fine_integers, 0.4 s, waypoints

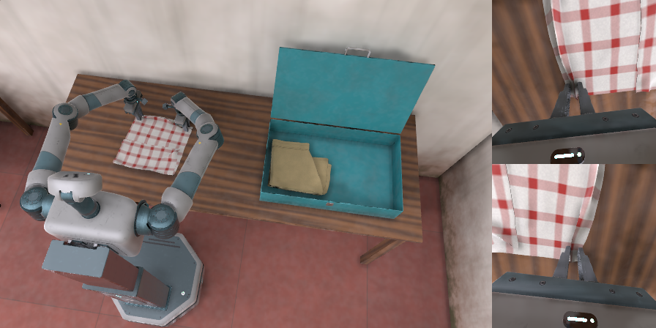R 732 -126 814, 1 0 -100, 99 -12 1, 19. L 764 150 814, 1 0 -100, -99 11 -1, 18. Base. Camera -274 -590 2601, 42 5 -91, 14 -99 1
73177,-12638,81357,23458,20835,78,1857,76367,14968,81358,-20895,23368,-74,1846,0,0,0

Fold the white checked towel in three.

72573,-12615,80944,23466,20840,64,1282,75762,15034,81032,-20909,23401,-41,1245,-12,0,0
